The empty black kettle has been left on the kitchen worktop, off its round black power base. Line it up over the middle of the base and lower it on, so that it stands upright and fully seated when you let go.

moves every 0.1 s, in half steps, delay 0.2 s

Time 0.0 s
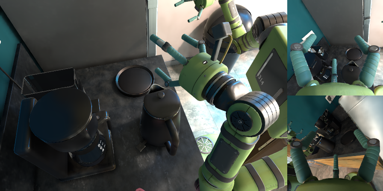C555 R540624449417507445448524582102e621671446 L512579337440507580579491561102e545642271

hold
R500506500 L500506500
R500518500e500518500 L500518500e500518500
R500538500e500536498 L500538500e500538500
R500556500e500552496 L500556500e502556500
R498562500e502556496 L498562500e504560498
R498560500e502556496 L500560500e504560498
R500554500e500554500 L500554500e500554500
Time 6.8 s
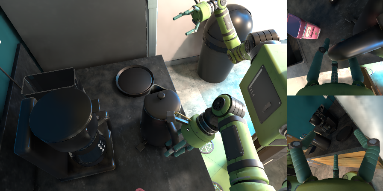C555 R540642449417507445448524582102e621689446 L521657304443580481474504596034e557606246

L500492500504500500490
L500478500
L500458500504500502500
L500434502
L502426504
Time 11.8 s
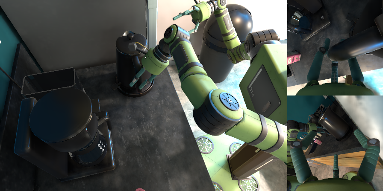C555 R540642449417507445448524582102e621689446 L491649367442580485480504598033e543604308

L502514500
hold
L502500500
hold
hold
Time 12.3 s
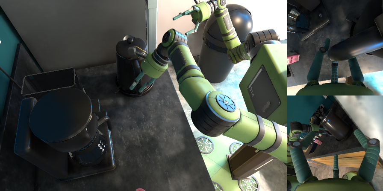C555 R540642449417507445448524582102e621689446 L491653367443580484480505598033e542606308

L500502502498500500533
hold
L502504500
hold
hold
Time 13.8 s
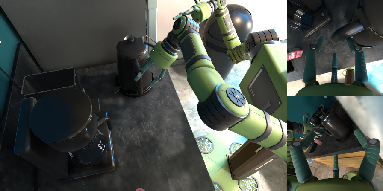C555 R540642449417507445448524582102e621689446 L499641369442580484480505598066e546599310

L532428507e540446513
L520452504
L510476502
hold
L498498500
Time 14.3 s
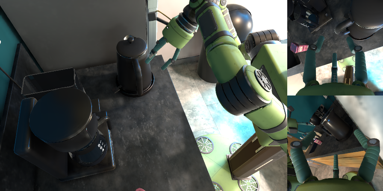C555 R540641449417507445448524582102e621689446 L508622371442580484480505598066e553587312

hold
hold
hold
hold
L500500500
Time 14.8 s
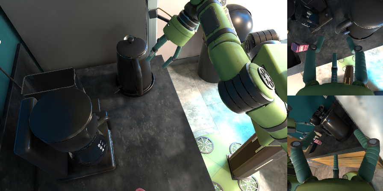C555 R540641449417507445448524582102e621689446 L509621372442580484480505598066e554587313

hold
hold
hold
hold
hold
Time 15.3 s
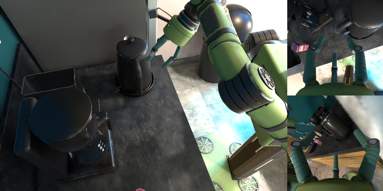C555 R540642449417507445448524582102e621689446 L509621372442580484480505598066e554587313

hold
hold
hold
hold
hold
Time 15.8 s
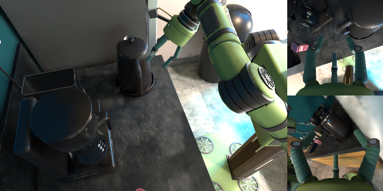C555 R540641449417507445448524582102e621689446 L509621372442580484480505598066e554587313

hold
hold
hold
hold
hold
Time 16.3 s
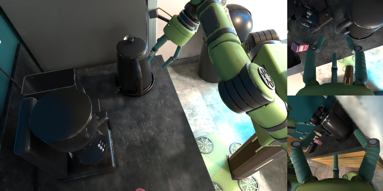C555 R540641449417507445448524582102e621689446 L509621372442580484480505598066e554587313

done
